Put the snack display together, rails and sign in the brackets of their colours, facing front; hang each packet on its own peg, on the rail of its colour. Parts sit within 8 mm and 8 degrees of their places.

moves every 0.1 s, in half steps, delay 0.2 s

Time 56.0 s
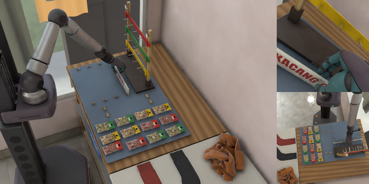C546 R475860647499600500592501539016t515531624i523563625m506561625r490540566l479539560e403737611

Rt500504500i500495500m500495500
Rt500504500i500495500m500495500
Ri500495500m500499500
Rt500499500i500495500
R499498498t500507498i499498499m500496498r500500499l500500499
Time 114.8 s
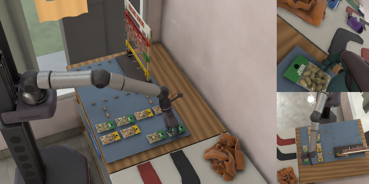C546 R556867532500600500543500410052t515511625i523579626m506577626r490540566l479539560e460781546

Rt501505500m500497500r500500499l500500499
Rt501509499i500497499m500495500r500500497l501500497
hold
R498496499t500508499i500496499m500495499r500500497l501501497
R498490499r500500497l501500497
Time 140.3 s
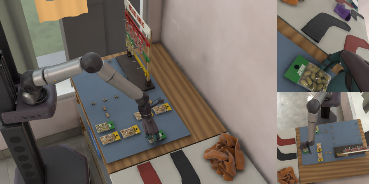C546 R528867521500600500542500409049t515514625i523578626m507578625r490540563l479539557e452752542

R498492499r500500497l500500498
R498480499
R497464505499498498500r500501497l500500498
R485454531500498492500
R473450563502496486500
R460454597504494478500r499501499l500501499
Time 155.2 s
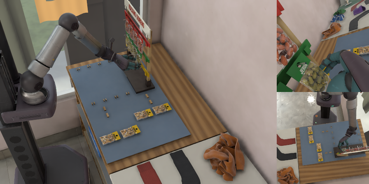C546 R506827631585539536539500408048t515515624i524577625m506577625r490542558l478541552e418737601

R499498498t500505500i500498500m500498500
R497500497t500502500i500499500m500499500
R482498491t500499500i500501500m500501500e488494505
R466498481499500502500t500497500i500503500m500503500
R457500460495500511500t500495500i500505500m500505500
R459506435490498520500t500491500i500509500m500510500r500500502l501498502
R471512414485498531500t500493500l500499504
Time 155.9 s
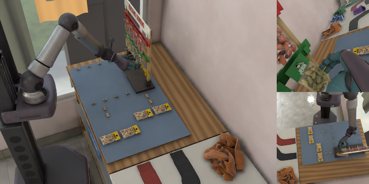C546 R504827630585539536539501408051t514513624i524579625m506578626r490542558l478541552e417736601

R483518400481498539500r500499506
R491522394478500544500t501499500l500500503
R493524393478500544500r500499505
R494528391479500546500r500500502l500500502
R495528387482500545500r500500502
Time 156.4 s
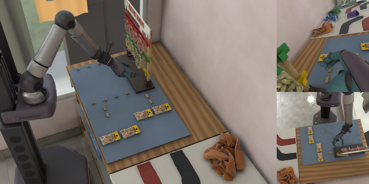C546 R499831614574559532540499408068t515505624i524588625m506588626r490541563l478540557e416727591

R494530383482502545500
R493534378482502545500l501499501
R492536376481502547500l501499501
R491538371479502546500
R489538369480502544500
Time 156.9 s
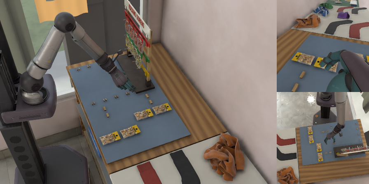C546 R497838590551583521540499408068t515505624i524588625m506588626r490540566l478540559e420722578

R490538367480502544500
R490536365480500544500
R490536365480498544500
R492536366482496545500
R494534368482496545500e542530443
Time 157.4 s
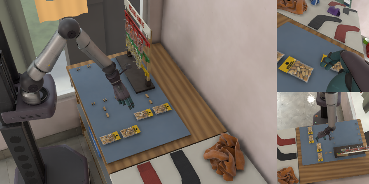C546 R494847563522597508539499408068t515505624i524588625m506588625r490540566l479539559e427723566

R496534375482494543500
R499534388483494539500
R500534413487494532500
R499530440492496523500
R500520467
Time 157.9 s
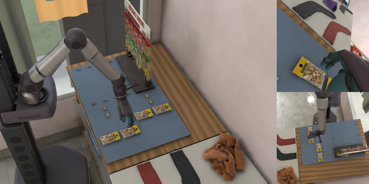C546 R492854537491599495542499409068t515505624i524588625m506588625r490540566l479539559e436729554

hold
R499502496
hold
hold
hold
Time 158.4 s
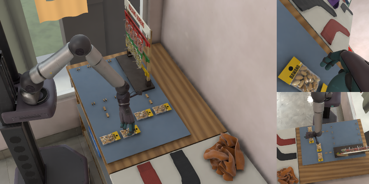C546 R492858529481598491544500410068t515505624i524588625m506588626r490540566l479539559e440733550

hold
hold
hold
R498518501t500505500i500495500m500495500
R498536501500498500500
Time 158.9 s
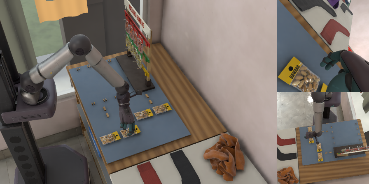C546 R492859529482598491543500410068t515505624i524588625m506588626r490540566l479539559e440733550

R498552501t500505500i500495500m500495500
R498550499t500505500i500495500m500495500
R498536499i500495500m500495500
Rt500504500i500495500m500495500
Rt500504500i500495500m500495500
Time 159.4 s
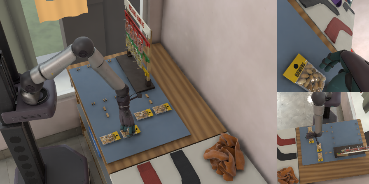C546 R492865529481598491544500410056t515511624i524581625m506582626r490540566l479539559e443737551

Rt500499500i500501500m500494500
Rt500503500i500499500m500499499r500500499
Rt500508500i500497500m500498499r500500497l500500498
hold
Rt501508499i499495499m500496499r500500497l501500497
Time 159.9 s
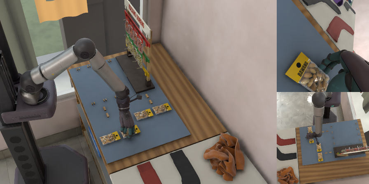C546 R492868529482598491544500410051t515512624i524579625m506577626r490540566l479539559e444739552

Rm500495499r500500497
Rl501501498
R498496499i500496500r500500497l500500498
R498492501
R498478501r499501497l500500498
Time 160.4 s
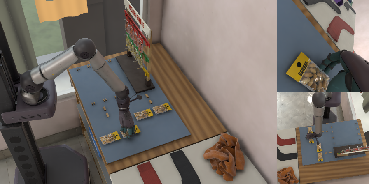C546 R492868529481598491544500410047t515515624i523577625m506576625r491540562l479540556e444739551

R497466510501500498500
R492462539502500492500
R486466577504500485500t500506500r500501499l500501499e470468544
R478474612506500477500e468470566
R477480633509502473500e467476576
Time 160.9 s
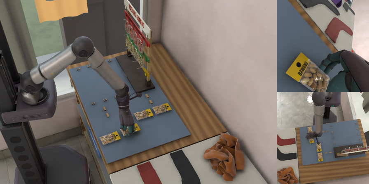C546 R492863531483598491544500410047t516515624i524577625m506576625r490541558l479540553e442736552

R477484643510502472500t500508499i500495500r500501499
R478488645510502472500
R478488645510502470500
R478488645510504470500
R478490645511504468500
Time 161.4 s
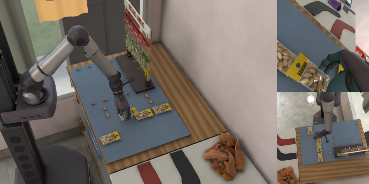C546 R489860557500600497543497410046t515515624i524576626m506576625r490542557l478541552e435731566

R478492645511504468500
R479492643513504466500e464518588
R479492643513506466500
R479492643514504464500
R479494643516504463500
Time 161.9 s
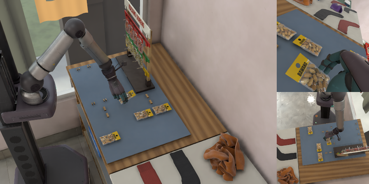C546 R485858588523597504540494408046t515515624i524576626m506576625r490542557l478541552e429732583

R478494645517502461500
R479494643519502460500
R477494643519502460500
R477494643520500458500e446554585
R477496643522498456500e442562586
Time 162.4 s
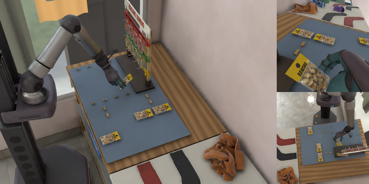C546 R482856618548587513536494407046t515515624i524576626m506576625r490542557l478541552e421738600

R475496642522496456500
R477496643522496454500
R479496641522494454500
R482498636522494456500
R486498624521492460500
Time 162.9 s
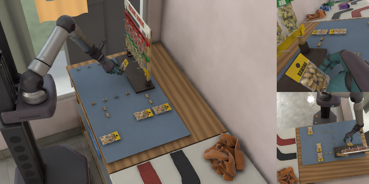C546 R478855649571566524535497406046t515515624i524576626m506576625r490542557l478541552e410751617

R493498597516494469500
R499498568512496478500
R502496538507498487500
hold
hold
